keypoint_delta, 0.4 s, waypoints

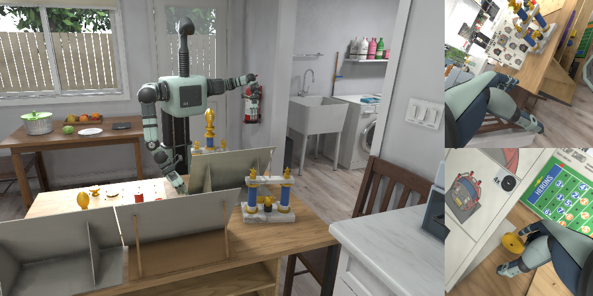R -175 668 1205, 31 93 17, 47 1 -88, 49, tips 13 -3 104, 13 82 105, 5 37 62, -8 34 55. L 198 460 1845, 1 100 0, 10 0 99, 81, tips 13 10 103, 18 -89 104, 3 -90 105, -11 -90 102. Base. Camera 1507, 0 34 94, 100 -1 0

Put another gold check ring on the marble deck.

R493507512500499501500499501t500500500i500500501m500500500r500500500 L499500500501499500501500500 B500500500
